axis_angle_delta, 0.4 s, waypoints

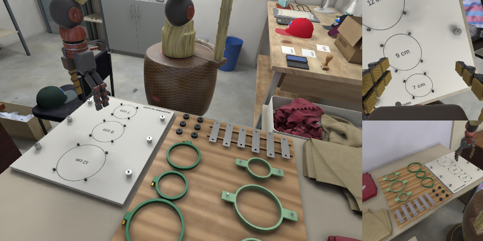R 533 6 133, 1 0 -100, 1 -100 0, 121. Base. Camera 832 615 559, -62 -45 -64, -61 79 4

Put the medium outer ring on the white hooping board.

position: -2.9 10.8 0.9; rotation: 0.02 -0.01 1.00 3.4; gripper: 6.4
base: 0.0 0.0 0.0
